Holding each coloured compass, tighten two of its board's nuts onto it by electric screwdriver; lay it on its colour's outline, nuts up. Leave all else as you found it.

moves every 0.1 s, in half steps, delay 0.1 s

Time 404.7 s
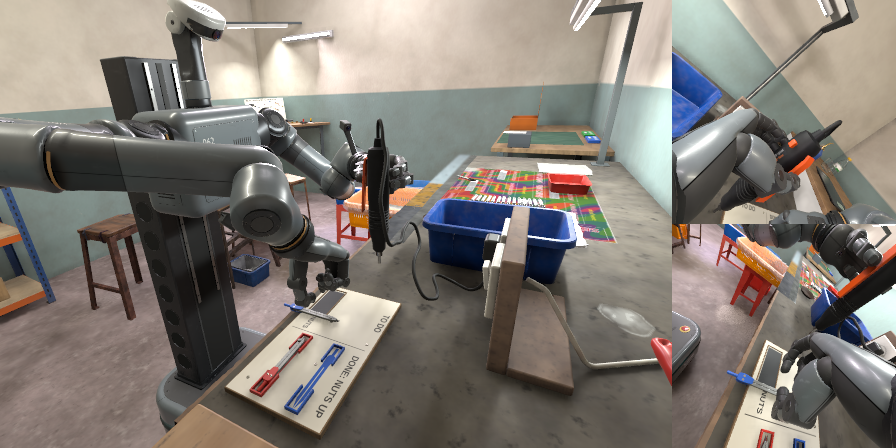C522 R487579369499600497565503576010t518528607i526565609m506543574r487540567e388510350 L516535397470502405405500530041t516482624i526425624m506425625r487461559e497573530

hold
hold
hold
hold
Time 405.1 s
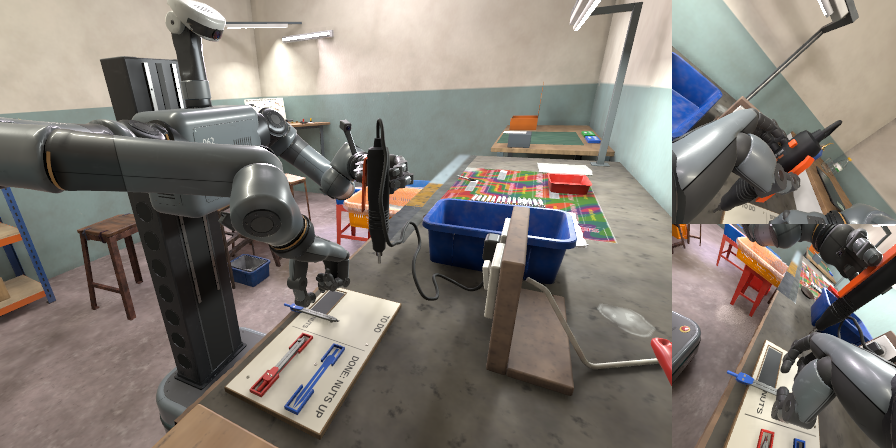C522 R487579369499600497565503576010t518528607i526565609m506543574r487540567e388510350 L516535397470502405405500530041t516482624i526425624m506425625r487461559e497573530

hold
hold
hold
Rt499497504i500506507
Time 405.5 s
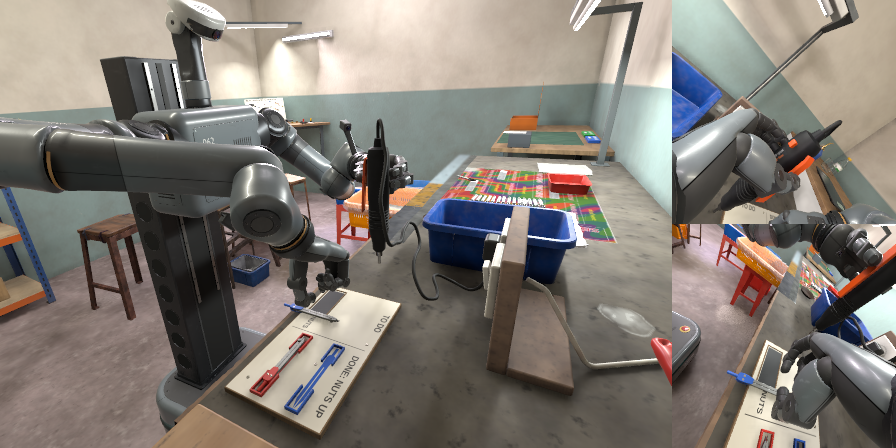C522 R487579369499600497565503576010t518528607i526565609m506543574r487540567e388510350 L516535397470502405405500530041t516482624i526425624m506425625r487461559e497573530

Rt499484514i502519515
Rt499469516i503532514
Rt500465508i502528506
Ri502519499
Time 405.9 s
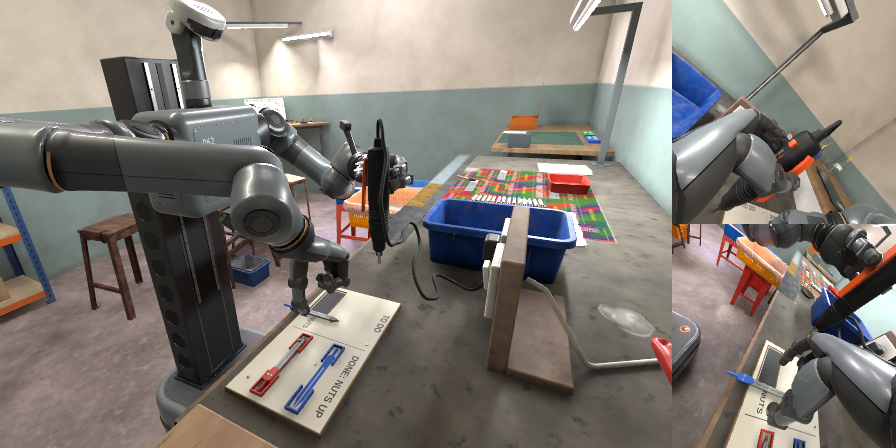C522 R487579369499600497565503576055t516498624i528597626m506543574r487540567e388510350 L516535397470502405405500530041t516482624i526425624m506425625r487461559e497573530

Rt501489498
hold
hold
hold
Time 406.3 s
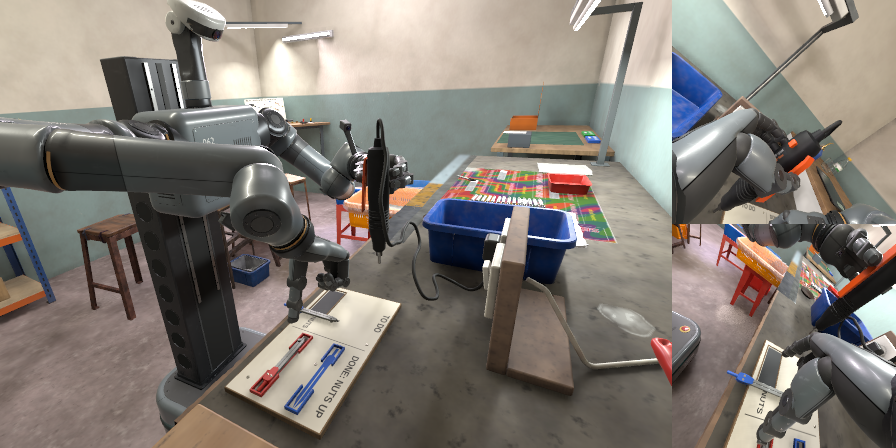C522 R487579369499600497565503576070t517487622i529605624m506543574r487540567e388510350 L516535397470502405405500530041t516482624i526425624m506425625r487461559e497573530

hold
hold
L502498500 B499500500
L506498497 B496500500
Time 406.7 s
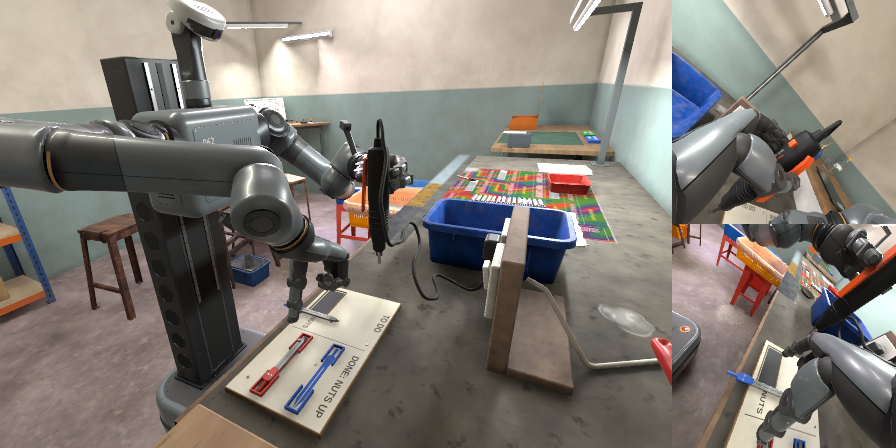C522 R487579369499600497565503576070t517487622i529605624m506543574r487540567e388510350 L516536397470502405405500530041t516482624i526425624m506425625r487461559e497573530

L510496495 B493500500
L513496493 B491500500
L517496491 B489500500
L523498490 B487500500
